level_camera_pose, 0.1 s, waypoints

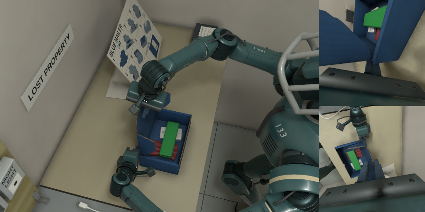R -61 865 618, -23 97 8, -94 -25 24, 16. L -81 1092 605, 22 46 86, -12 89 -44, 0. Base. Camera 1150, 0 80 60, 100 0 0
R485716405477597508406475524016 L480773401522546586488589456000 B500500500

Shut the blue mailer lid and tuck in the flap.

R487719403476597507406475525000 L480773401522546586488589455000
